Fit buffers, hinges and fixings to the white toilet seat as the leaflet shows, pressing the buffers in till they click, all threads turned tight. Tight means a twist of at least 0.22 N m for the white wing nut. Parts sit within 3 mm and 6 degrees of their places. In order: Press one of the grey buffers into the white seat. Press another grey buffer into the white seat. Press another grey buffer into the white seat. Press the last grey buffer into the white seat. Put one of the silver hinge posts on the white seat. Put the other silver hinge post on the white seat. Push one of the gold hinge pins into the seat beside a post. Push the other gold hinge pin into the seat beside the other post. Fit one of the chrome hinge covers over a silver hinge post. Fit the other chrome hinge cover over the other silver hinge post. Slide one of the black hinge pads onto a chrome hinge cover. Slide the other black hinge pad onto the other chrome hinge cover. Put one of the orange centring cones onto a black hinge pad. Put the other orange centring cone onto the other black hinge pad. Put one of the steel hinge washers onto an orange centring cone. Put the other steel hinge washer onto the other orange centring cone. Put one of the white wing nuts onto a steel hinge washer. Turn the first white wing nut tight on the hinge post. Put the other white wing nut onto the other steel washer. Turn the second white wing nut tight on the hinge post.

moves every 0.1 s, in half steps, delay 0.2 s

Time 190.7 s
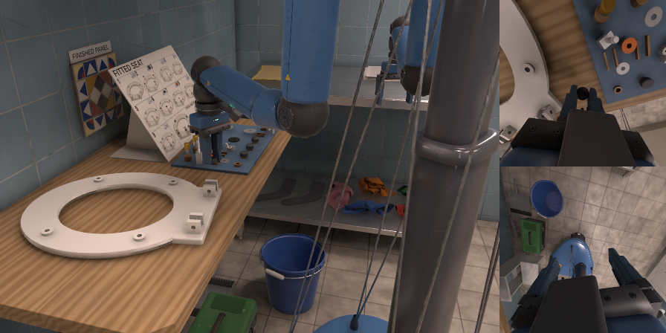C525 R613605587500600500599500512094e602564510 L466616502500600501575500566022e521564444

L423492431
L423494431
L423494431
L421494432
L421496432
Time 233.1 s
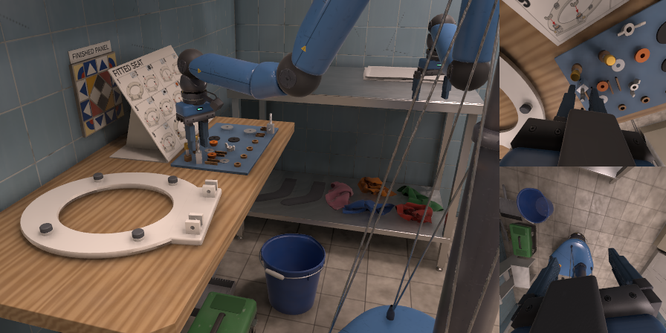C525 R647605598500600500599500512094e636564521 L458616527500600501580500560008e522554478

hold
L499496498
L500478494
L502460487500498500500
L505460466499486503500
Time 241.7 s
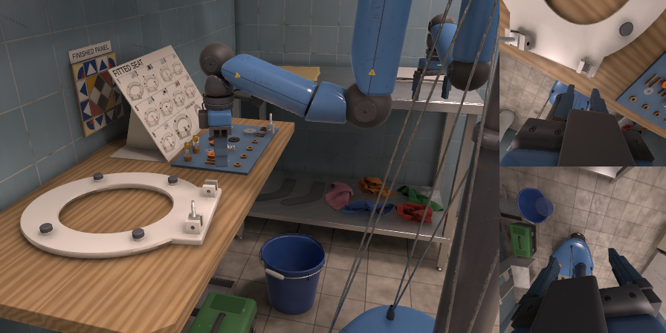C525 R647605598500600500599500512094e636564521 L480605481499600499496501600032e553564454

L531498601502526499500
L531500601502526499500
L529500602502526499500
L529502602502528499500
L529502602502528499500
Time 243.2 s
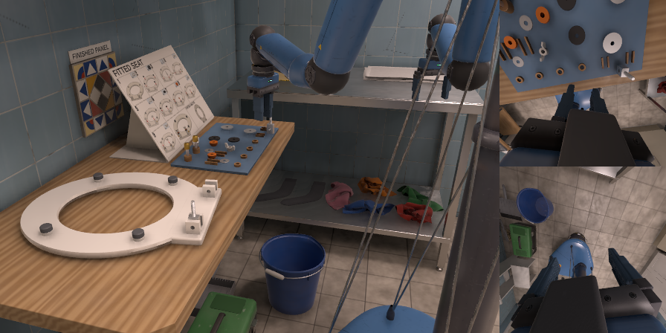C525 R647605598500600500599500512094e636564521 L507607565499600500568501574032e539553494

L520500563500518500500
L511500538502510499500
L506500517
L503498508502502499500
hold
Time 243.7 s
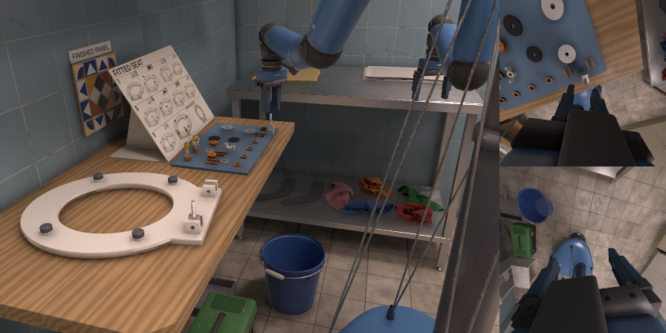C525 R647605598500600500599500512094e636564521 L513607583500600500578500562032e538545507

hold
hold
hold
hold
hold
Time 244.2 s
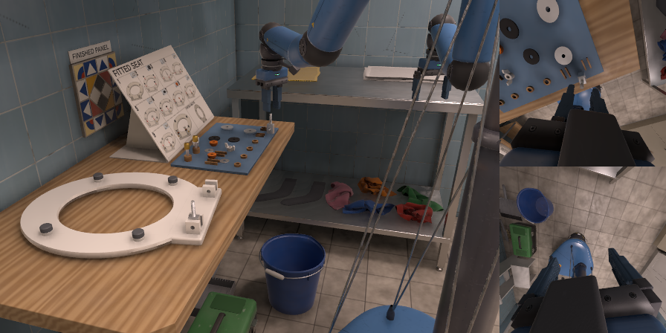C525 R647605598500600500599500512094e636564521 L513607584500600500579500561032e538544507

L496522499
L494542500
L496540501
L499528503
L500516500
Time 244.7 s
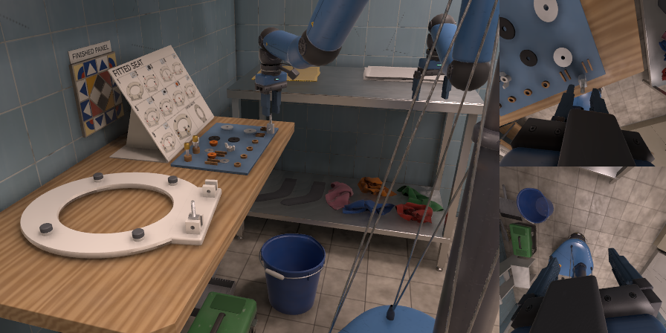C525 R647605598500600500599500512094e636564521 L512614584500600500579500562032e537543509

hold
hold
L500498500500500500468
hold
hold
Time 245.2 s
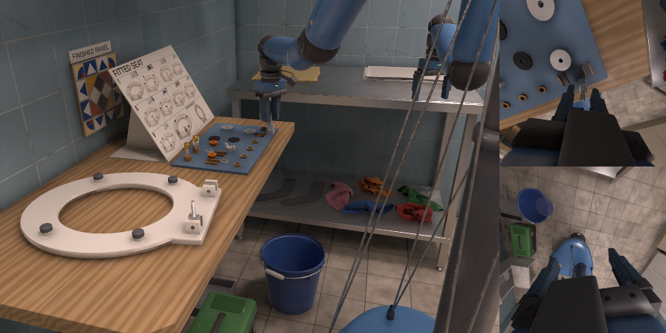C525 R647605598500600500599500512094e636564521 L512616584500600500579500562032e537543509

hold
hold
hold
hold
hold
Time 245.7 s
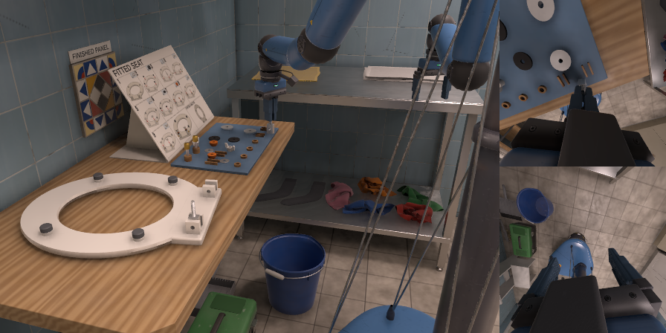C525 R647605598500600500599500512094e636564521 L512616584500600500579500562007e537543509

L499496498
L497478492
L493462481
L484466453503496501500
L473478423503492503500
L466486404503492503500
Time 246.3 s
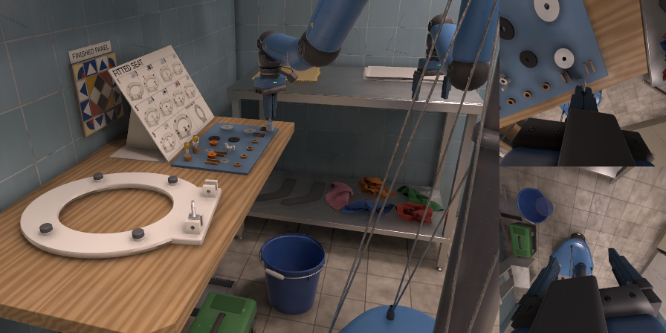C525 R647605598500600500599500512094e636564521 L511610581500600501579500562006e538548503

L465488400504492501500
L466490402504492501500
L465490404503492503500
L465492404503492503500
L466492404503492503500
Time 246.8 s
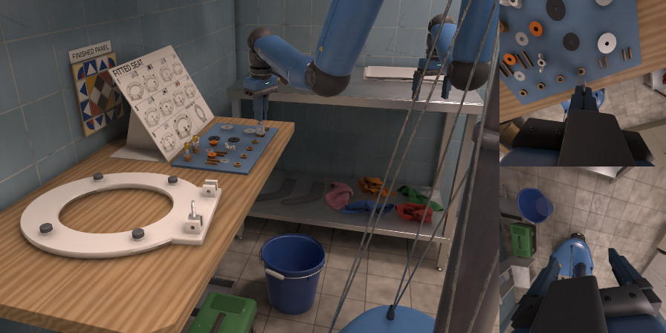C525 R647605598500600500599500512094e636564521 L501607555498600506573498568006e541559480

L466490402503492503500
L466490402503492503500
L465494404505492502500
L465494404505492502500
L465494404503492503500
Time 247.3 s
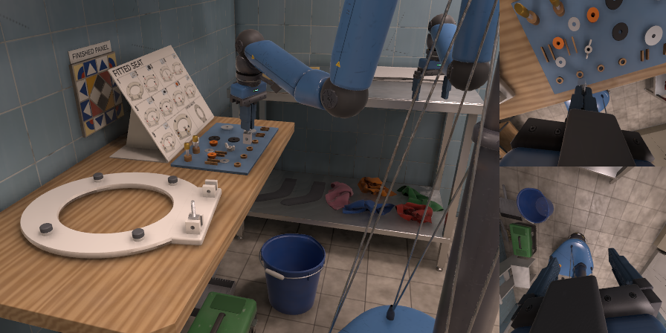C525 R647605598500600500599500512094e636564521 L490604525494599511568496574006e547564462

L465496404503492503500
L464496402503492503500
L464496402503490503500
L466498404503490503500
L465500404503492503500
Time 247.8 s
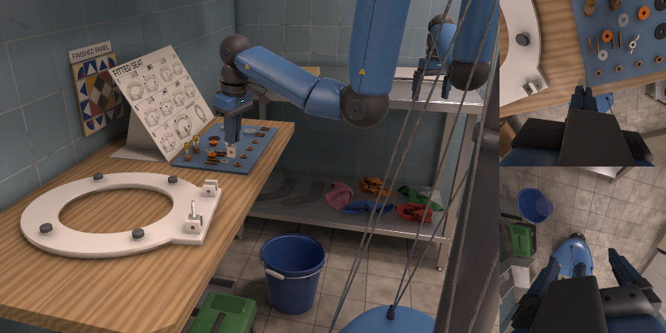C525 R647605598500600500599500512094e636564521 L481603501492599514562494578006e554564454

L467506410503494501500
L471508421503494501500
L479506446501494502500
L487504469501496502500
L492502484
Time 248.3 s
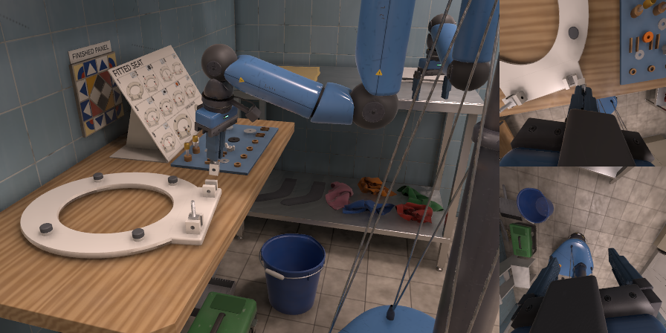C525 R647605598500600500599500512094e636564521 L473604477489598517557492582006e556564453

L495500493
hold
L500500500
hold
hold
hold
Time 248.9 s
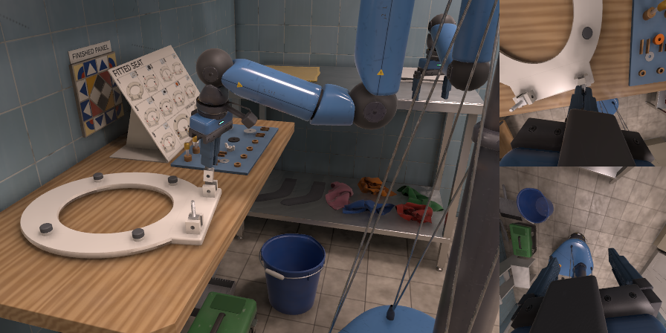C525 R647605598500600500599500512094e636564521 L471604473488598517556492583006e556564453

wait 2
L503502501
L504506501500502500500
L504508501
L502506499
hold
L499502498
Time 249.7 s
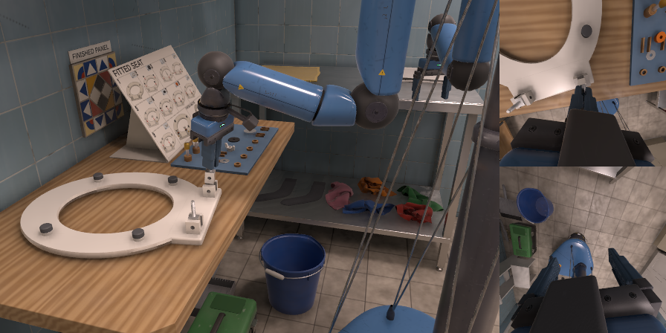C525 R647605598500600500599500512094e636564521 L472606474488598517557492582006e557564453

L499504498498500501500
L500504500496500501500
hold
L500502500
hold
